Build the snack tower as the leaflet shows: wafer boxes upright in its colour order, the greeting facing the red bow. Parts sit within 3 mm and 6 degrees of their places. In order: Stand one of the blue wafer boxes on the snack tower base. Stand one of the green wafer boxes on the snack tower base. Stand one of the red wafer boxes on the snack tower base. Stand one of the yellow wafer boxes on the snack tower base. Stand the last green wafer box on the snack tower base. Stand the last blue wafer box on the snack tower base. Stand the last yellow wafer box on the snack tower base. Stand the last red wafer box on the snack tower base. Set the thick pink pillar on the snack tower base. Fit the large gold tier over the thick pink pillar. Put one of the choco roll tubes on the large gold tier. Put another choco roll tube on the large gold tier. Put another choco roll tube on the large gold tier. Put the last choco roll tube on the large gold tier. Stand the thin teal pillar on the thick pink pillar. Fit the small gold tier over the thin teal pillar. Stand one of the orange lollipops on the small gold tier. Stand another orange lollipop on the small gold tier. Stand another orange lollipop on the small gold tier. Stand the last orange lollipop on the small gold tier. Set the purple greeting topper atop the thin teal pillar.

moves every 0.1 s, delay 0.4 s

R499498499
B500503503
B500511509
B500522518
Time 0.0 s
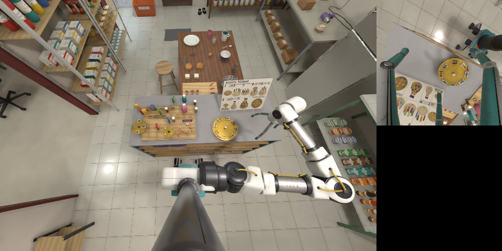C569 R630706333500600500400500501175t500404700i583548700m417548700e646641242 E501569

B500533527
R491496500 B500544536
B500552543
B499559549
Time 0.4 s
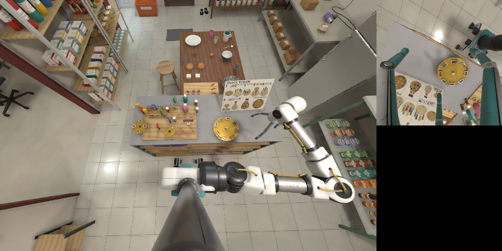C568 R628707333499600500400499502175t500404700i583548700m417548700e644641242 E501569

B499563553
B499566556
B498567558
B498568558
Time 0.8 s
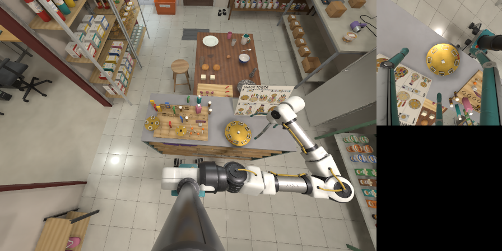C568 R626706333500600500400500501175t500404700i583548700m417548700e645641240 E501569

B498566556
B499562552
B499555547
B499548541
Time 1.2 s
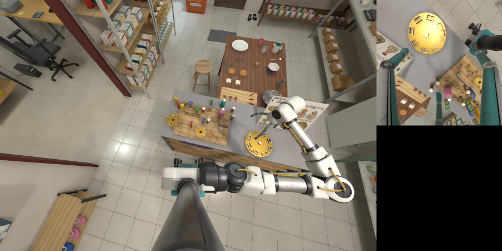C569 R628706332500600500400500501175t500404700i583548700m417548700e648641239 E501569

B499539534
B500530525
B501519516
hold
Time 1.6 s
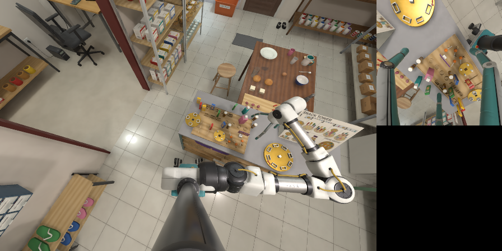C569 R631706332500600500400500501175t500404700i583548700m417548700e650641240 E501569

hold
hold
hold
hold
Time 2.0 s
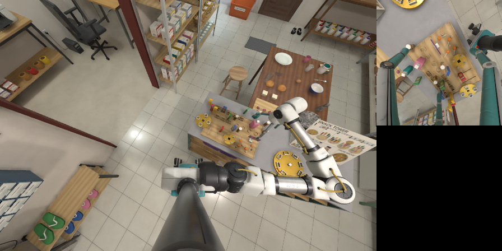C569 R633706332500600500400500501175t500404700i583548700m417548700e650641241 E501569

hold
hold
hold
hold
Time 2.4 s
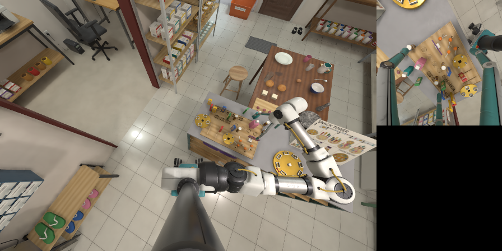C568 R631707333500600500400500502175t500404700i583548700m417548700e646641242 E501569

hold
hold
R499501499
R499507499e499500498
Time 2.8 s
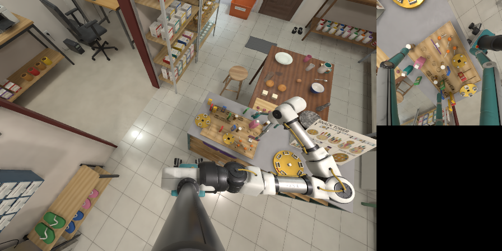C569 R630706333500600500400500501175t500404700i583548700m417548700e646641243 E501569

R499516499e498503497
R498525499e498508497
R498528499e498510498
R499525499e498510498
R499522499e498510498
R498519499e498511498
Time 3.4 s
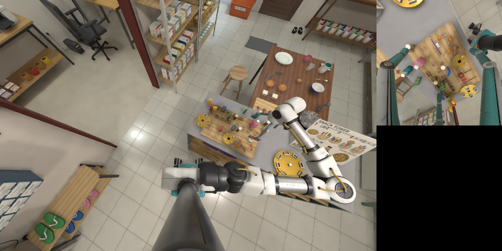C568 R630707333500600500400500502175t500404700i583548700m417548700e646640242 E501569

R498519499e498511499
R499519499e497510499
R499516499e497511498
R499510499e497506498
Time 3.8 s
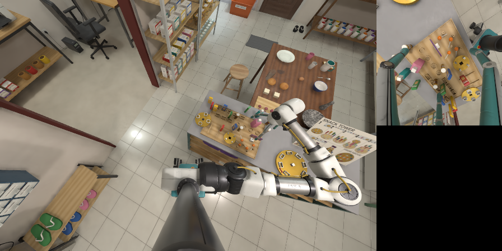C569 R630709332500600500400500501175t500404700i583548700m417548700e645636241 E501569

Re498502498
hold
hold
hold
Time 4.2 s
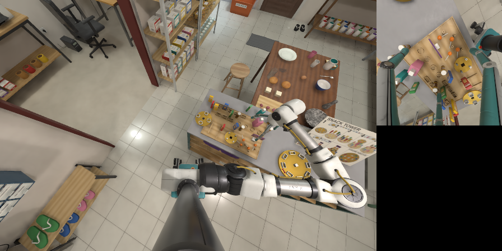C568 R630708330500600500400500501175t500404700i583548700m417548700e645632240 E501569

hold
E487500
R498499499 E460499
E426499
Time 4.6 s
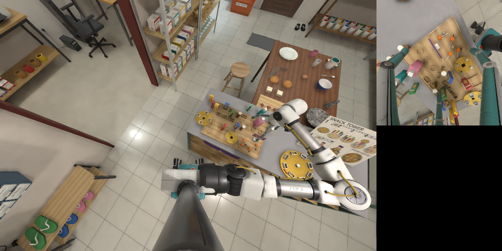C569 R630706330500600500400500501175t500404700i583548700m417548700e644630239 E501569

E394498
E373498
E367498
E377498
E402499
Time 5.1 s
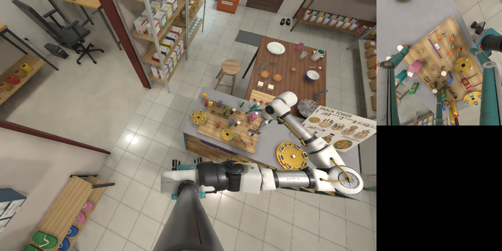C568 R617706345500600500401500488175t500404700i583548700m417548700e643630257 E494569

E438499
hold
hold
hold
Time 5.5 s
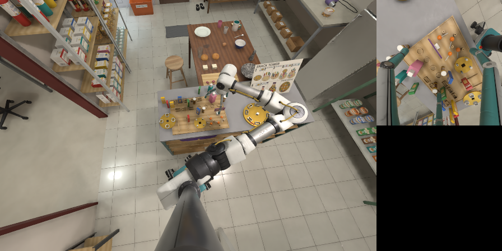C568 R547706389500600500421500439175t500404700i583548700m417548700e615630327 E463568

hold
hold
hold
R491498496500499500500t500502500i498499500m502499500
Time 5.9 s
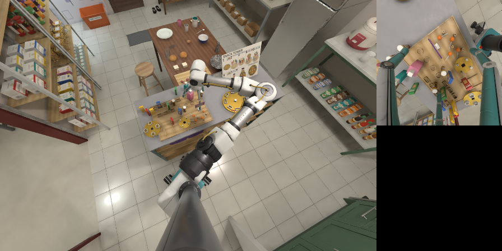C568 R515706395500600500435500424175t500404700i583548700m417548700e594630348 E451568

R480500492500497500500t500508500i493496500m507496500
R465507488500494500500t500512500i490494500m510494500
R453516485500492500500t500511500i490495500m510495500
R447524483500492500500t500511500i491495500m509495500
R445529482500492500500t500511500i491495500m509495500
R447533482500492500500t500511500i491494500m509494500
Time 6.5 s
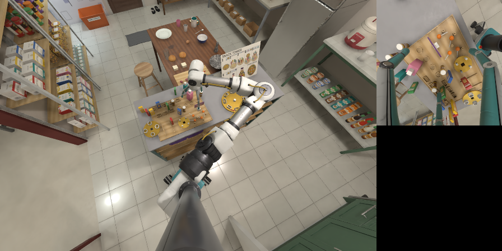C568 R512706395500600500436500423171t500408700i580546700m420546700e592632350 E450568

R453535484501492500500t500511500i491494500m509494500
R466534488t500511500i490494500m509494500
R479529492501497501500t500511500i490495500m510495500
R491518495t500511500i490495500m510495500
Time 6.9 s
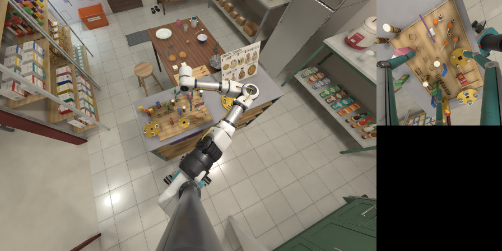C568 R496714390500600500444500417140t500424700i566539700m434539700e582649361 E450568

R497508497500499501500t500511500i490494500m510495500
Rt500511500i490494500m510494500
Rt500512500i490494500m510494500
Rt500512500i490494500m510494500
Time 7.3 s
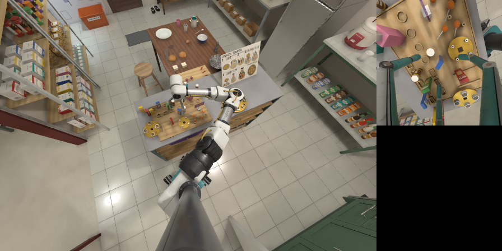C568 R483725385501600500450500414111t500439700i554531700m446531700e572665366 E450568

Rt500512500i490494500m510494500
Rt500512500i489494500m511494500
Rt500511500i489494500m511494500
R500498497t500506500i495497500m505497500
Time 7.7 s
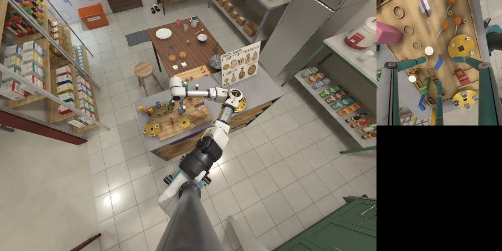C568 R482728385500600500450500413081t500454700i541524700m459524700e571666366 E450568

Rt500503500i496497500m505497500
Rt500506498i494496498m506496498
R499498498t500501500i498499500m501499500
Rm500500501
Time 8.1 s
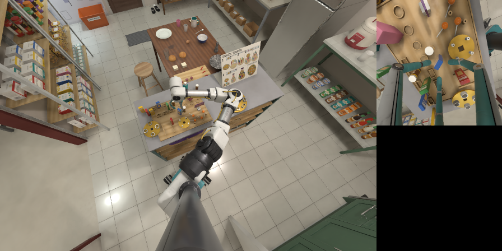C568 R482728385500600500450500413049t500470700i527516700m472516700e571666366 E450568

Rm499501501
Rt500499500
R500501498
R499507498500498500500
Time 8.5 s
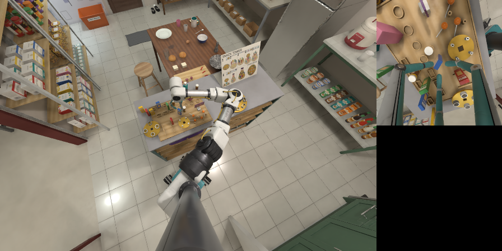C568 R482727385500600500450500413036t500476699i521512699m478512699e572666366 E450568

R498514498500497500500
R498518499
R499519499
R500519498
R500515498
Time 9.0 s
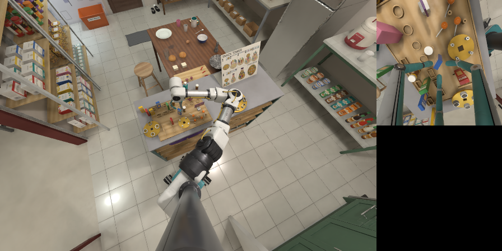C568 R482728385500600500451500413040t500474700i523513700m477513700e571666366 E450568

R500510498
hold
hold
Rt500505500i496497500m505497500
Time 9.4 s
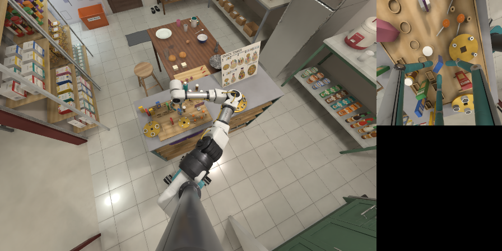C568 R482735385500600500453500412040t500474700i523513700m477513700e571668366 E450568

Ri495497500
Rt500505500i495497500m505497500
Rt500505500i495497500m505497500
Rt500505500i495497500m505497500
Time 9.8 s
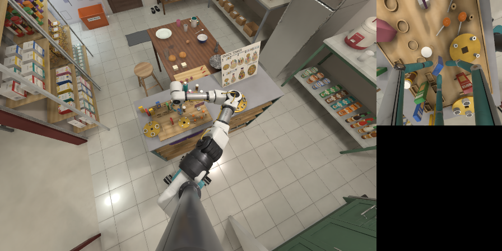C568 R482738385500600500453500412040t500474700i523513700m477513700e571669366 E450568

Rt500505500i495497500m505497500
Rt500501500i499500500m505497500
Rm506496499
Rt500500499m506496499
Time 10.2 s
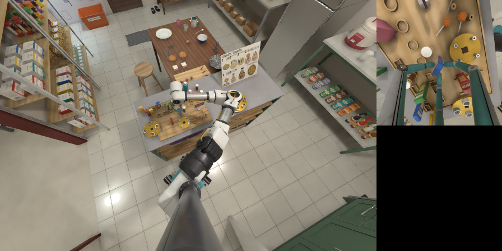C568 R482738385500600500453500412026t500480700i517509700m484510700e571668366 E450568

Rt500507498i494496498m504496498
Rt500512497i488493496m507494497
Rt500515495i486491494m511491494
Ri491491496
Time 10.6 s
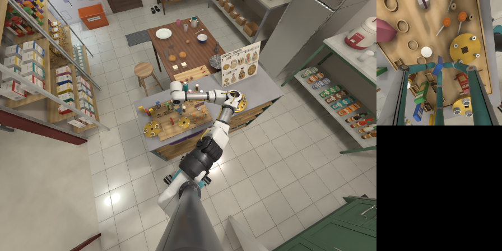C568 R482737385500600500453500412020t500481700i514509700m489508700e571668366 E450568

Rt500512496i496491497m508489495
Ri497491498m506488496
Ri492492497m509491496
hold
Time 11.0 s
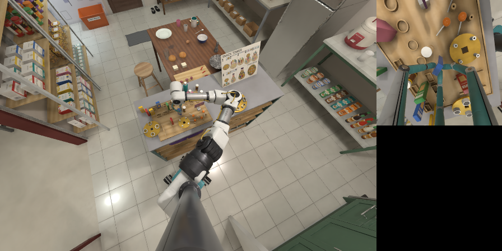C568 R482738385500600500453500412012t500483699i507508698m493507699e571668366 E450568

hold
R500486498
R501473499
R503455500
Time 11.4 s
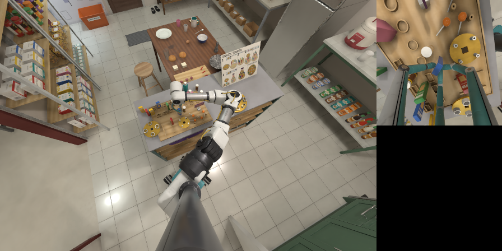C568 R482738385500600500453500412011t500483699i506507698m494507698e571668366 E450568

R509444500500502499500
R518438503500504499500
R528440505500505499500
R540447508500507499500
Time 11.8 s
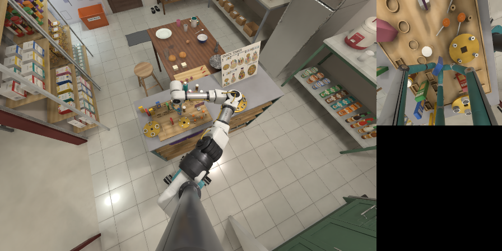C568 R482734385499600500453500412010t500483699i506507698m495507698e572668366 E450568

R549456510500509500500
R557467513500511500500
R562476513500512500500e544432456
R565485514499512499500e538438453
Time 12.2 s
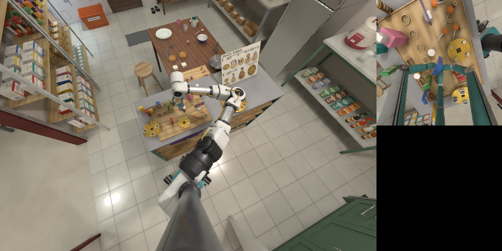C568 R487716386500600500450500414010t500483699i506507698m495507698e575660366 E450568

R566492514499512499500e532448453
R566498515500512499500
R566501515501512499500
R567505515501512499500
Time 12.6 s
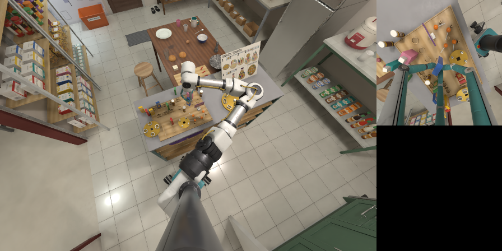C568 R504704391500600500440500420010t500483699i506507698m495507698e589638355 E450568

R567507515500512499500
R566509514500512499500i493491496m508490496
R566510514501513499500
R566511514501513499500
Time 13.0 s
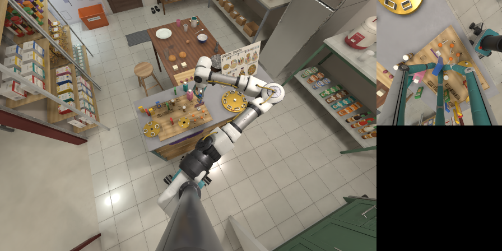C568 R526702396501600500430500429010t500483699i506507698m495507698e598622340 E450568

R566511515501512499500
R565511515501512499500
R565511515501512499500
R565511514501512498500
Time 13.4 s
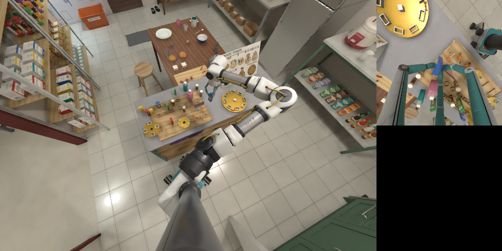C568 R546705401501600499421500438010t500483699i506507698m495507698e603615330 E450568

R565511514500512498500
R565511515500512498500
R565512515501512499500
R565512515501512499500
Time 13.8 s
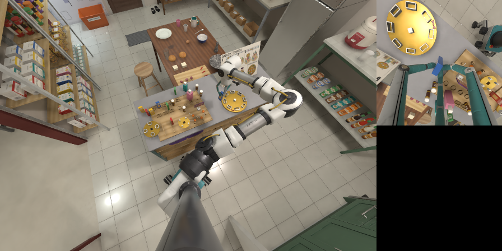C568 R571710407502600500412501452010t500483699i506507698m495507698e605614324 E450568

R565513514501512499500
R564514514501512498500
R563516515501512498500
R561518514501512498500
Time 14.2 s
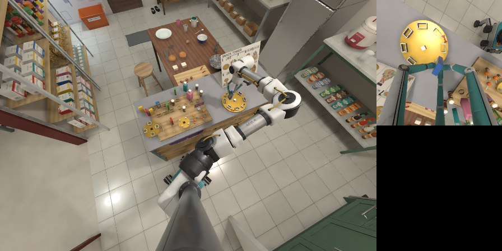C568 R593714413503600499406502465010t500483699i506507698m495507698e605616325 E450568

R557520513501511499500
R544521509501508499500
R529520506501505499500
R513513502
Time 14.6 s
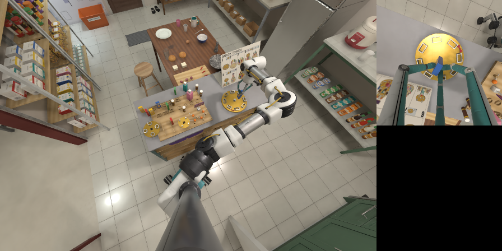C568 R615719418503600499402503478010t500483699i506507698m495507698e605621329 E450568

R505506500
R500500498500501499500
hold
R499499498500500499500
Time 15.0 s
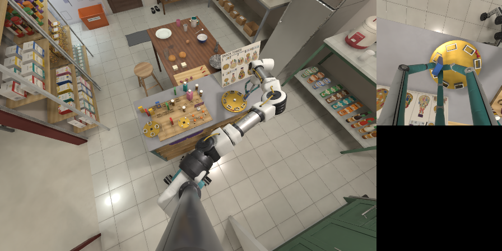C568 R631727422503600499401503489010t500483699i506507698m495507698e603629335 E450568

Ri494491496m507489495
hold
R498499498
R497502497501501500500
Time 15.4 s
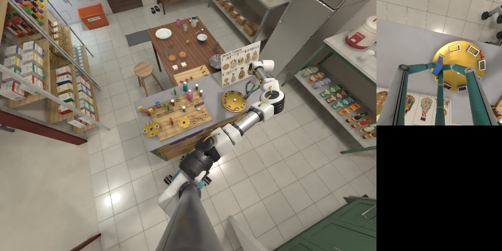C568 R633729423504600499401504490010t500483699i506507698m495507698e602630336 E450568

R496504497502501500500
R497505498
R498504498
R498505499
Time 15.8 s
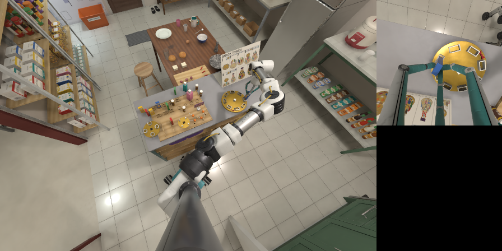C568 R633729423504600499401504490010t500483699i506506697m495506698e602630336 E450568

R498508499
R499512499
R499511498
R499507498
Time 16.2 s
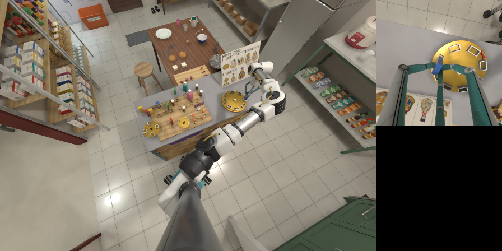C568 R632730422504600501401504491010t500483699i506506697m495506698e603629335 E450568

Rm506490496
hold
hold
hold
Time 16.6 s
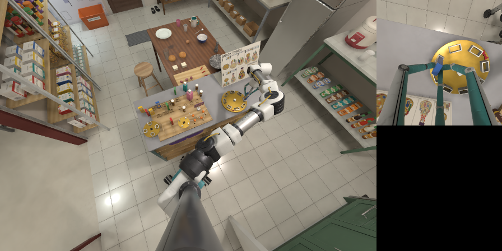C568 R632734422504600501401504491010t500483699i506506697m495506698e603631336 E450568

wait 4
R498500498t500507498i497496498m503495498
Rt500500499i500500501m500500501
Rt500499500i501500500m499500500
Rt500499500i502500500m499501500
Rt500498500i502501499m498501499
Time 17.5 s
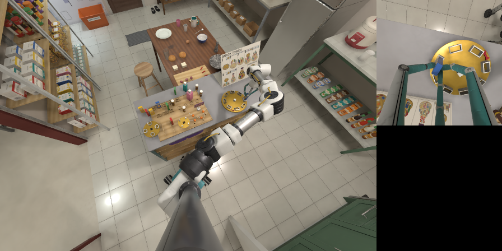C568 R632735422504600501401504491010t500483699i506506697m495506698e603631336 E450568

Rt500498500i503501500m497501500
R499498499t500493500i511505501m488505501
Rt500494500i511504501m488504501
Rt500498500i509503501m491503501
